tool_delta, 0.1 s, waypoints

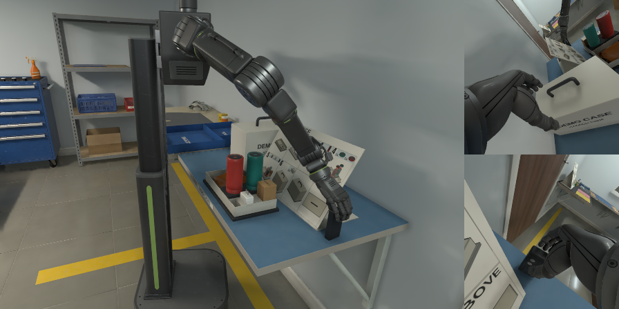R 336 462 748, 21 97 13, 51 0 -86, 43, tips 13 12 104, 17 67 105, 4 67 106, -10 68 102, -23 70 91. L 139 236 1486, 12 98 -16, -60 20 77, 72, tips 13 3 104, 18 -81 105, 3 -81 105, -10 -82 102, -23 -82 89. Base. Camera 1357, 1 36 93, 100 -3 0

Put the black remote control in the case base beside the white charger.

R500500500500500499489t500505500i500495500m500494500r500495500l500493500 L500500500500501500501t500500500i500500500m500500500r500500500l500501500
